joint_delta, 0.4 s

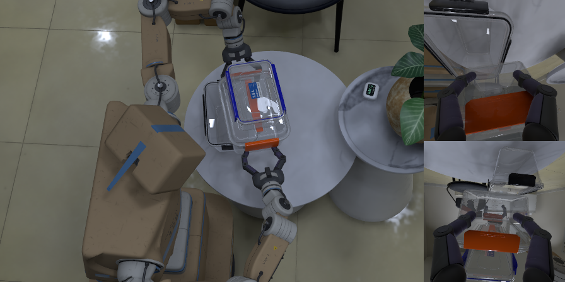R joints 74 -4 -74 74 -42 11 -41, 347 228 204, -24 91 -35, -97 -26 0, 69, tips 0 -42 146, 0 43 147. L joints 101 106 -84 110 -78 33 -67, 278 464 195, 21 -53 -82, 96 27 7, 69, tips 0 43 145, 0 -42 146. Torso joints 187. Camera 368 -532 1945, -9 41 -91, 99 8 -6

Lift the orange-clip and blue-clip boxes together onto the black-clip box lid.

R439463484588548351534485t500499500i500494501 L348538575438499563356499t500497501i500498500
